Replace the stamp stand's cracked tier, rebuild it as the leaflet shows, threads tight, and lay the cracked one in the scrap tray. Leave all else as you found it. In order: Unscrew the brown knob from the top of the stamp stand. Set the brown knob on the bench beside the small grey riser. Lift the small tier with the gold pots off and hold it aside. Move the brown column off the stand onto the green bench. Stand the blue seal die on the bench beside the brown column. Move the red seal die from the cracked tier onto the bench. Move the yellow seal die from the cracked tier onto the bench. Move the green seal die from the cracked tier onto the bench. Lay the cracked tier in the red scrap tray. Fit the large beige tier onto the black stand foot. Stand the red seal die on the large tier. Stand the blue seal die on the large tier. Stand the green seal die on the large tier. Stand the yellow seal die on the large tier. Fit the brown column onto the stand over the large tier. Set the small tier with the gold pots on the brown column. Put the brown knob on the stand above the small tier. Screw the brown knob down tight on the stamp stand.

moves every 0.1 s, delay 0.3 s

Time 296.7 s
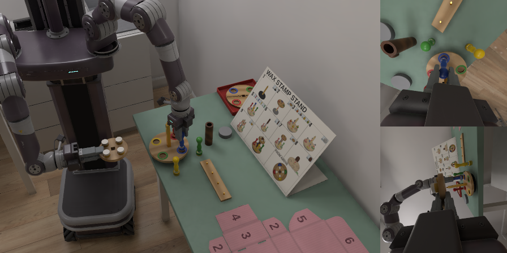C545 R423778496597500525500600502011e353715509 L492792526501600500430501428023e466673547

hold
hold
hold
L499499501500500500517
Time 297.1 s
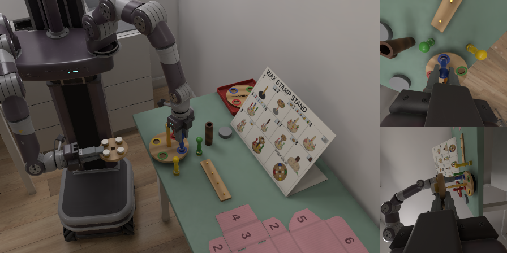C545 R423778496597500525500600502011e353715509 L492794526501600500430501428023e467674547

hold
hold
hold
L499496501
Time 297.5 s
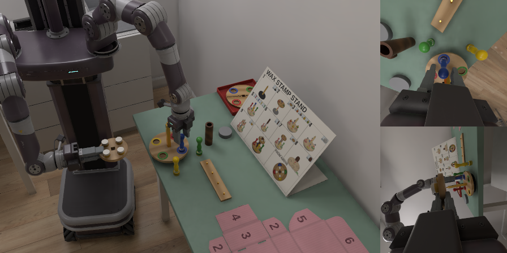C545 R423778496597500525500600502011e353715509 L492794526501600500430501428039e467674547

L499491501
L500485500
L502478498
L509476496
L518480493
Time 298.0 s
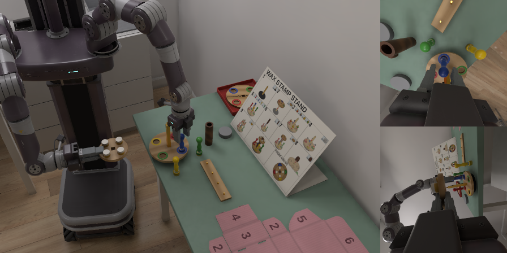C545 R423778496597500525500600502011e353715509 L492792526501600500430501428040e467673547

L526492496
L530507502
L527515508
L519517511499500499500
